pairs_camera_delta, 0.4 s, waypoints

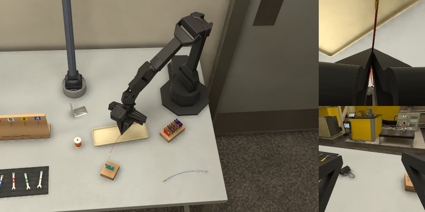R -910 91 1611, 43 81 -40, -89 32 -32, 66. L -145 104 1763, -26 85 45, 88 41 -26, 0. Camera 1571, 7 -58 -81

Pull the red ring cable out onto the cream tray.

R: position x=+0 y=+0 z=+0 rotation rx=-0.1 ry=+0.1 rz=+0.0 | L: position x=+6 y=-12 z=+14 rotation rx=-5.2 ry=+18.1 rz=+16.1
